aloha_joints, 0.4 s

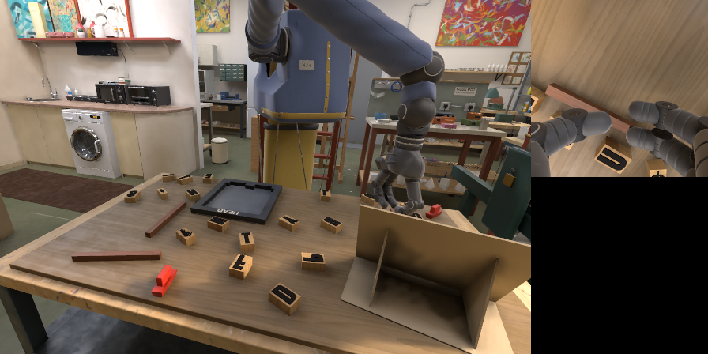R joints 104 14 -127 92 -56 12 -12, 800 -24 940, 0 0 -100, -100 2 0, 16, tips 0 -20 159, 15 18 160, -15 18 160. Torso joints 805. Base. Camera 1318 -522 1266, -90 23 -36, 24 97 3
[1.817, 0.245, -2.215, 1.608, -0.983, 0.213, -0.201, 0.11, 0.000, -0.020, 0.159, 0.015, 0.018, 0.160, -0.015, 0.018, 0.160, 0.805, 0.000, 0.000, 0.000]

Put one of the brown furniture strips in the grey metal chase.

[1.801, 0.233, -2.199, 1.567, -0.999, 0.221, -0.783, 0.11, 0.000, -0.020, 0.158, 0.015, 0.019, 0.160, -0.015, 0.019, 0.160, 0.804, 0.000, 0.000, 0.000]
